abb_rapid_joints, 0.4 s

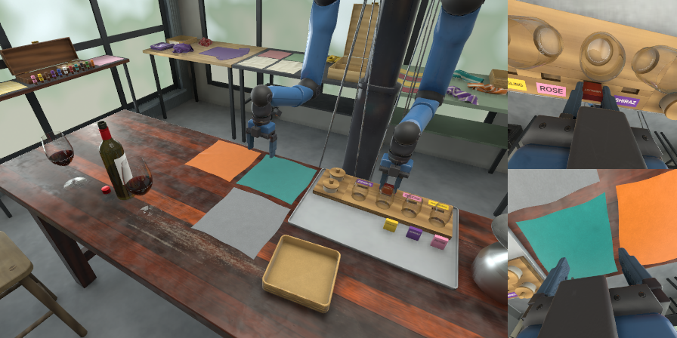R joints 5 3 105 0 -108 -5, 450 -250 125, 0 0 -100, 0 -100 0, 94. L joints -1 -21 116 0 -94 7, 303 213 58, 0 0 -100, 10 -99 0, 35. Torso joints 781. Base. Camera 1229 299 724, -65 -49 -59, -59 80 -1
T_ROB_R: MoveAbsJ [5.3,3.4,104.7,0.0,-108.1,-5.3], vmax, fine, tool0;
T_ROB_R: g_MoveTo 94.0;
T_ROB_L: MoveAbsJ [-0.9,-21.2,115.6,-0.2,-94.5,6.9], vmax, fine, tool0;
T_ROB_L: g_MoveTo 35.2;
Set_torso [781.0];
Set_base [0.0,0.0,0.0];

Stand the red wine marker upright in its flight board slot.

T_ROB_L: MoveAbsJ [-0.9,-21.2,114.7,-0.2,-93.6,6.9], vmax, fine, tool0;
T_ROB_L: g_MoveTo 28.7;
